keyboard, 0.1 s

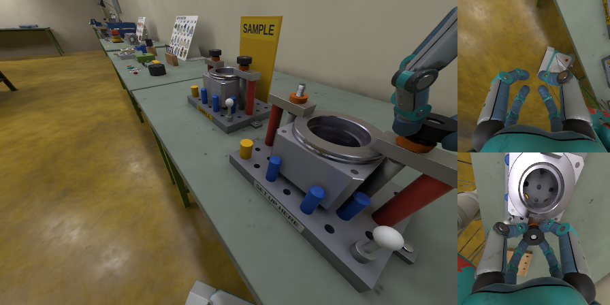R 172 65 112, 0 100 0, 100 0 3, 27, tips 0 -20 122, 20 0 123, 0 20 122, -20 0 122. L -349 -79 278, 0 100 0, 72 0 70, 24, tips 0 19 123, 19 0 123, 0 -19 123, -19 0 124. Base. Camera 1031, 0 66 75, 100 0 0

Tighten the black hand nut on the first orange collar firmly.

R> f1 q1 x13 thumb 0 -7 2 index 10 0 3 middle 0 9 3 ring -9 0 3
